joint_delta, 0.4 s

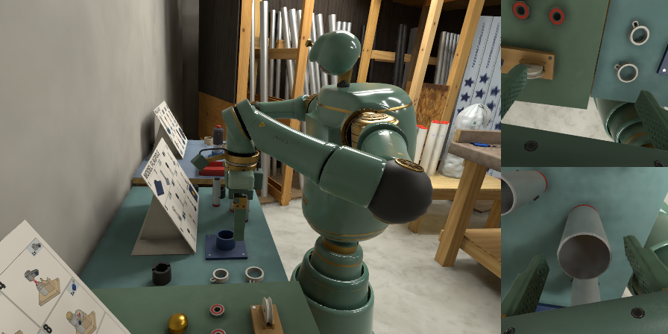R joints 85 47 -94 125 -137 102 108, 385 -175 121, -1 -1 -100, -87 -49 1, 77. L joints 87 75 -68 121 137 -125 89, 402 354 257, -1 0 -100, 0 -100 0, 110. Torso joints 287. Base. Camera 433 919 575, -8 -94 -33, -100 6 7

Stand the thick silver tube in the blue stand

R462494486477469466508500 L500500500500499501500500 B500500500
